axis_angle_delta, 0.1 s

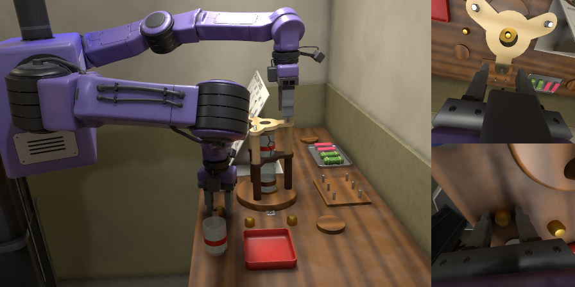R 408 -60 14, 0 0 -100, 84 -55 0, 42. L 617 -37 258, 0 0 -100, 31 95 0, 50. Camera 173 -906 541, 25 90 -36, 95 -29 -7

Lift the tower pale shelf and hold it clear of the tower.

right position: 0.0 0.0 0.5
left position: 0.0 -0.1 -2.3
